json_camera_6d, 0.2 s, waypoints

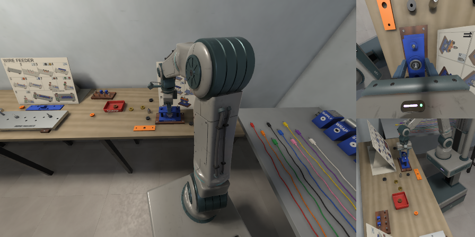R -50 -59 690, 0 68 73, -2 -73 68, 47. Camera 556, 0 -68 -73
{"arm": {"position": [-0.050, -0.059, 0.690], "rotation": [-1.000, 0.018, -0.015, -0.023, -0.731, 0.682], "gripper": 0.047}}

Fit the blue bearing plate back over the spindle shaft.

{"arm": {"position": [-0.050, -0.056, 0.694], "rotation": [-1.000, 0.018, -0.016, -0.024, -0.731, 0.682], "gripper": 0.037}}
